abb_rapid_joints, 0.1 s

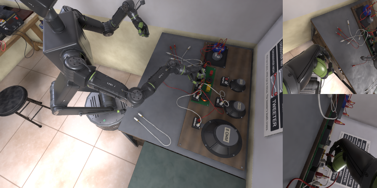R joints 62 40 -71 75 -5 -62 14, 687 -398 63, 33 -86 -39, 94 34 5, 0, tips 19 35 106, 19 56 108, 6 45 64, -10 42 57, -21 42 52. L joints 38 19 -19 109 57 -100 98, 477 50 120, -16 -87 -46, -68 -24 69, 4, tips 17 -33 107, 18 -61 108, 7 -43 74, -10 -40 66, -21 -40 59. Torso joints 301. Base. Camera 256 -732 807, 7 47 -88, 94 -32 -9
T_ROB_R: MoveAbsJ [61.6,40.2,-70.7,74.7,-5.2,-61.5,13.9], vmax, fine, tool0;
T_ROB_R: g_MoveTo 0.2;
T_ROB_R: Set_thumb [19.1,35.1,106.0];
T_ROB_R: Set_index [19.3,55.8,108.5];
T_ROB_R: Set_middle [6.4,44.7,64.0];
T_ROB_R: Set_ring [-10.1,42.4,57.0];
T_ROB_R: Set_little [-21.4,41.6,51.8];
T_ROB_L: MoveAbsJ [38.4,19.0,-19.4,109.4,57.1,-100.4,97.5], vmax, fine, tool0;
T_ROB_L: g_MoveTo 4.0;
T_ROB_L: Set_thumb [17.4,-33.2,106.5];
T_ROB_L: Set_index [18.0,-61.1,107.6];
T_ROB_L: Set_middle [6.6,-43.3,73.7];
T_ROB_L: Set_ring [-9.6,-40.2,65.6];
T_ROB_L: Set_little [-21.4,-39.5,59.2];
Set_torso [301.3];
Set_base [0.0,0.0,0.0];

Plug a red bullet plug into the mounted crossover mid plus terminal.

T_ROB_R: MoveAbsJ [61.2,40.0,-70.8,74.3,-5.6,-61.2,14.3], vmax, fine, tool0;
T_ROB_R: g_MoveTo 0.0;
T_ROB_R: Set_thumb [19.5,39.1,104.0];
T_ROB_R: Set_index [19.6,52.0,106.4];
T_ROB_R: Set_ring [-10.2,42.3,56.8];
T_ROB_R: Set_little [-21.0,41.6,52.0];
T_ROB_L: g_MoveTo 3.8;
T_ROB_L: Set_thumb [17.3,-32.6,106.4];
T_ROB_L: Set_index [18.0,-60.9,107.6];
T_ROB_L: Set_middle [6.6,-43.7,73.1];
T_ROB_L: Set_little [-21.0,-39.5,58.7];
Set_base [-0.1,0.0,0.0];
